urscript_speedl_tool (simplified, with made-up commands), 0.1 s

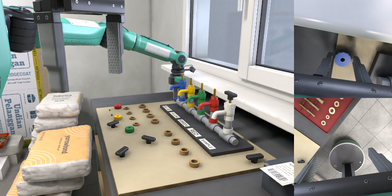R -74 59 327, 0 100 0, -41 0 -91, 110. L 153 373 1263, 0 100 0, 28 0 -96, 45. Base. Camera 403, 0 28 96, 100 2 0

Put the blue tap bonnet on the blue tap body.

right: speedl(in_tool([0.000, 0.000, 0.000, 0.00, 0.00, 0.00]), a=5)
right: rq_move(0)
left: speedl(in_tool([0.009, -0.005, -0.007, 0.00, 0.00, 0.00]), a=5)
left: rq_move(243)
set_base([0.000, 0.000, 0.00])
